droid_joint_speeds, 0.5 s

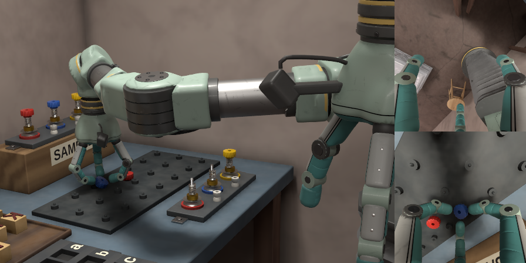R joints 85 32 87 70 57 115 91, 305 -717 25, -1 0 -100, 63 -78 0, 34, tips 0 -25 133, 22 12 132, -22 12 133. L joints 117 25 -87 97 -108 126 -59, 444 86 259, 0 0 -100, 0 -100 0, 142, tips 0 82 147, 71 -41 147, -71 -41 147. Torso joints 245. Base. Camera 826 362 468, -56 -78 -28, -81 59 -2

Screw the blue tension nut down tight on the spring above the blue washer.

[0.00, 0.03, 0.02, 0.06, 0.00, -0.02, -0.08, 0.76, 0.000, 0.000, 0.000, 0.000, 0.000, 0.000, 0.000, 0.000, 0.000, 0.00, 0.00, 0.00, 0.00, 0.00, 0.00, 0.00, 0.00, 0.000, 0.000, 0.000, 0.000, 0.000, 0.000, 0.000, 0.000, 0.000, 0.000, 0.000, 0.000, 0.000]
